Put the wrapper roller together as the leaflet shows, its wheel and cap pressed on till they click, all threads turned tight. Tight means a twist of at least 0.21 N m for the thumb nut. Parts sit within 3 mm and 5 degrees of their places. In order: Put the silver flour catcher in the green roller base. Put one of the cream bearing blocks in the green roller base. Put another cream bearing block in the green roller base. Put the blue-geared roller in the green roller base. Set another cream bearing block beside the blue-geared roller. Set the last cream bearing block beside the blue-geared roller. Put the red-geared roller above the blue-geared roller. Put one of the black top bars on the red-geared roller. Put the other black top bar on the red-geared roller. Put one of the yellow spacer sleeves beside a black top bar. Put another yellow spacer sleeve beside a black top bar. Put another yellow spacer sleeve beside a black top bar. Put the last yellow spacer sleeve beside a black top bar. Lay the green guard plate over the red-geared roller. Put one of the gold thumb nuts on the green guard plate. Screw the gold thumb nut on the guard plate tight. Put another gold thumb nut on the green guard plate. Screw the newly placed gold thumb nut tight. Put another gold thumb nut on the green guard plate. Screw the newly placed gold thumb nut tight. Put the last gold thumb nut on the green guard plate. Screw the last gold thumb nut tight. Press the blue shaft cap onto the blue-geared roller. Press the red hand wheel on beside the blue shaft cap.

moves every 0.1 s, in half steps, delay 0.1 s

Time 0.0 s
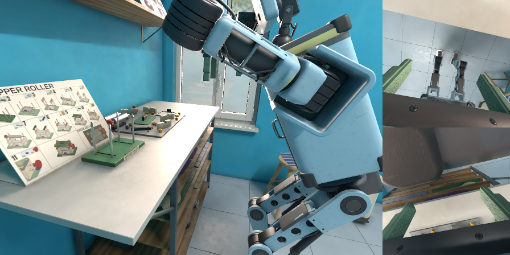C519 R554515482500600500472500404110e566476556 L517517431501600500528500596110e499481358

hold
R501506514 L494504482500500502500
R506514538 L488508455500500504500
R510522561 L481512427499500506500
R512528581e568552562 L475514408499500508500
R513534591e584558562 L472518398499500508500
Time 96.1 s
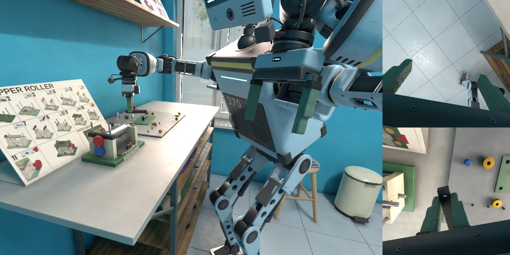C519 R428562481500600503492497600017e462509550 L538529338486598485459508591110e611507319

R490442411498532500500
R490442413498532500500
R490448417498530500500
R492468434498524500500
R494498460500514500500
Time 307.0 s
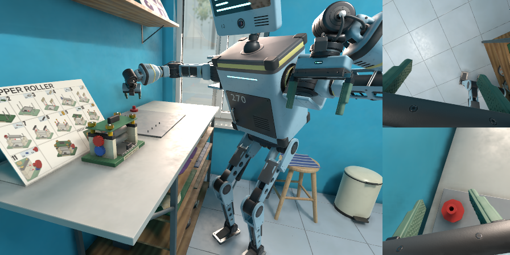C519 R402568594488570570599501517074e472519596 L578529374490598482440508580110e653508371

R502576500498500498500
R502570500e491510487
R500556500
R500532498
hold
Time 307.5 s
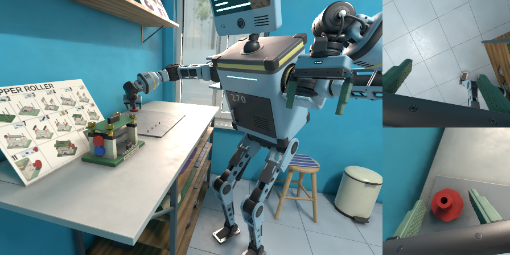C519 R402587594488571570599500517074e470522593 L578529374490598482440508580110e653508371

R500500500
R500498500500500500460
R500498500500500500460
R500500500500500500460
R500500500500500500460
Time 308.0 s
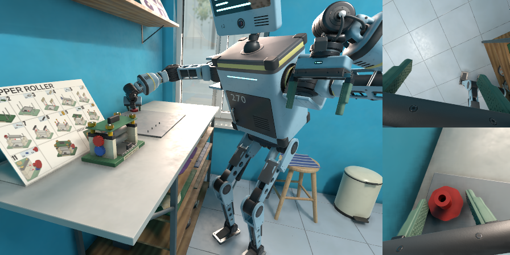C519 R403588594488571570599500517057e470523593 L578529374490598482440508580110e653508371

R500496500500500500490
R500476500500500500490
R502456500500500500490
R510456499494500497500
R518466496485498491500
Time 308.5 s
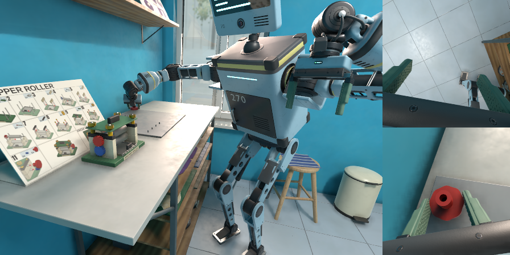C519 R403583594488571570599500517054e471521594 L578529374490598482440508580110e653508371

R524476494477496488500
R529482493470496485500
R533484491468496485500
R535486491468496483500
R535486491468496483500
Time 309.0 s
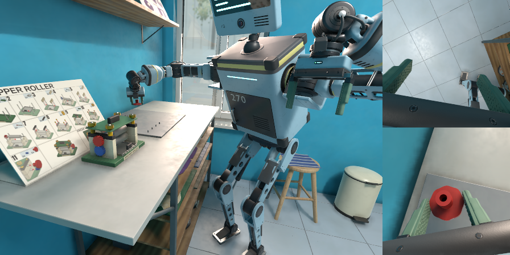C519 R410577592495585552598493521054e477518602 L578529374490598482440508580110e653508371

R535486491466496483500
R537488490466496483500
R537490488468496483500
R537492488468494483500
R537494490466494483500
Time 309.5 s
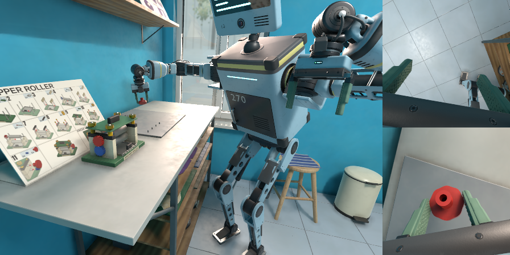C519 R420573589507597523595486528054e484515609 L578529374490598482440508580110e653508371

R535496491466496485500
R535500491467496489500
R535502491465496491500
R537504488465496491500e528504521
R535506489465496491500e526508520
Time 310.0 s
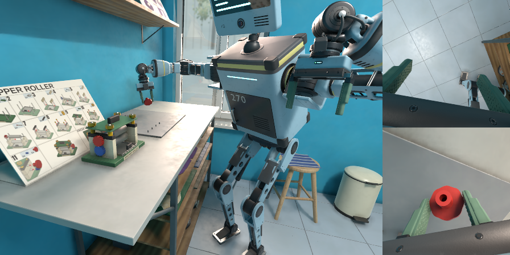C519 R430573586519598492592486537054e492514615 L578529374490598482440508580110e653508371

R535508489465496491500
R535510491465496491500
R537512490465494491500
R537510490465494491500
R535510491465496491500
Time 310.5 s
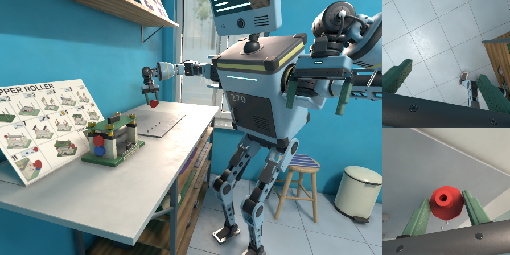C519 R440575583527588461589492545054e499515619 L578529374490598482440508580110e653508371

R533512491465496491500
R529516493467496491500
R520524496479498494500
R510530499
R504522500
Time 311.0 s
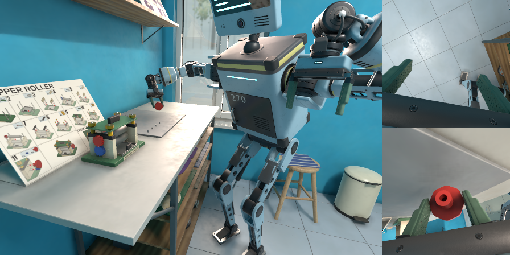C519 R448579580534571439587500549054e501516620 L578529374490598482440508580110e653508371

hold
hold
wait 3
R500498500
hold
hold
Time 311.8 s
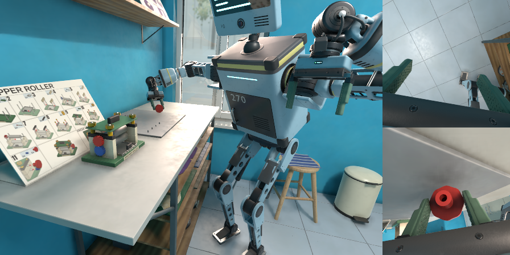C519 R448582580534571439587500549054e501516620 L578529374490598482440508580110e653508371

hold
R500506500e500508502
R500510500
R498512500
R498512500500498500512
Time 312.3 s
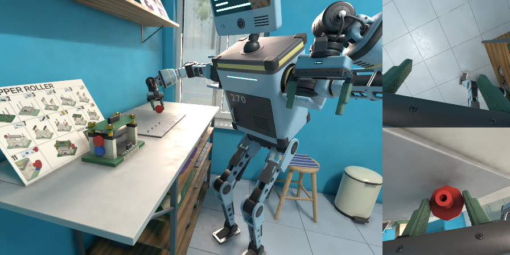C519 R448583580534571439587500549054e501517620 L578529374490598482440508580110e653508371

R500508498
hold
hold
R500500500502500502500
R500504500513500509500
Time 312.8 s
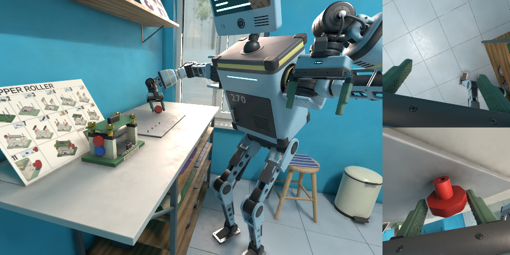C519 R448585580535571439587500550066e500517620 L578529374490598482440508580110e653508371

R500506500526500516500
R500506500532502519500
R500506500532502519500
R500506500532500519500
R500506502532500519500e519494508
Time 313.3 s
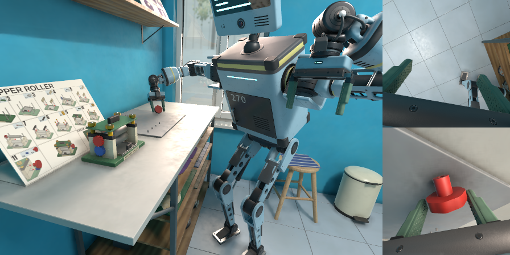C519 R448586580523589459587500549066e505515622 L578529374490598482440508580110e653508371

R500506502532500519500
R498504500532500519500
R500504500532500519500
R500504502532500517500
R500502502532500517500
